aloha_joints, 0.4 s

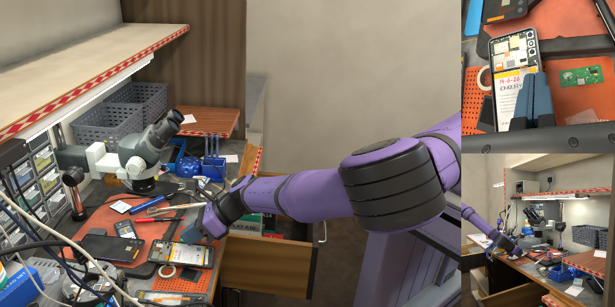R joints -8 88 -56 108 -18 -59 -98, 799 -457 41, 70 -37 -61, -57 -81 -16, 0. Camera 1083 171 646, -48 -73 -48, -83 55 -1
[-0.137, 1.532, -0.984, 1.881, -0.318, -1.033, -1.706, 0.00]

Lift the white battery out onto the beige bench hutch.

[-0.004, 1.494, -0.903, 1.856, -0.367, -1.257, -1.620, 0.00]
